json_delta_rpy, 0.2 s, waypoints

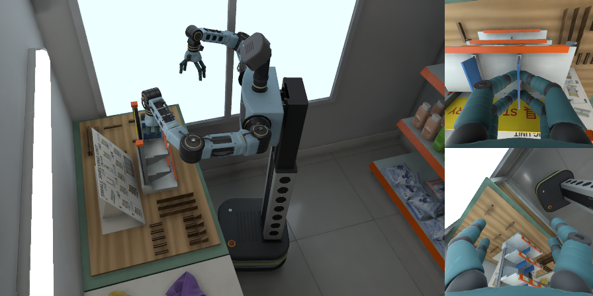R 358 -362 329, 7 12 -99, -86 50 0, 103, tips 18 -60 131, 19 59 131, -19 59 131, -19 -59 131. L 527 60 304, 9 -2 -100, -18 98 -4, 0, tips 18 6 131, 19 -7 131, -19 -6 131, -19 7 130. Base. Camera 267 1374 1611, -3 -68 -73, -100 2 2

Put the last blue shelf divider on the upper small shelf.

{"right": {"position": {"x": 0.1, "y": 0.0, "z": 0.0}, "thumb": {"thumb_x": 0.0, "thumb_y": -0.2, "thumb_z": 0.0}, "index": {"index_x": 0.0, "index_y": 0.1, "index_z": 0.3}, "middle": {"middle_x": 0.0, "middle_y": 0.3, "middle_z": -0.1}, "ring": {"ring_x": 0.0, "ring_y": -0.3, "ring_z": -0.1}}, "left": {"position": {"x": 0.0, "y": 0.9, "z": -1.0}, "thumb": {"thumb_x": 0.0, "thumb_y": -15.4, "thumb_z": -8.4}, "index": {"index_x": 0.0, "index_y": 23.3, "index_z": -14.4}, "middle": {"middle_x": 0.0, "middle_y": 25.9, "middle_z": -16.0}, "ring": {"ring_x": 0.0, "ring_y": -22.2, "ring_z": -13.1}}, "base": {"forward": 0.2, "left": -0.1, "turn_left": 0.0}}
